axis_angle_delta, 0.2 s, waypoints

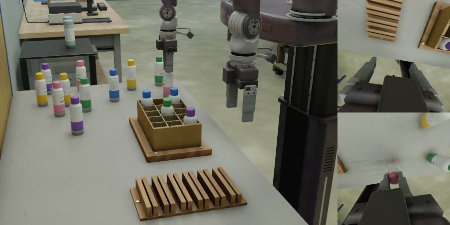R 218 -426 125, 0 0 -100, -16 -99 0, 26. L 302 237 196, 1 0 -100, -15 -99 0, 94. Base. Camera 906 1162 625, -37 -85 -37, -92 40 0

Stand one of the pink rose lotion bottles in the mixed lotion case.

right position: 0.0 0.0 0.6; rotation: -0.79 -0.59 0.14 0.2; gripper: 0.0
left position: 0.0 0.0 0.0
base: 0.0 0.0 0.0
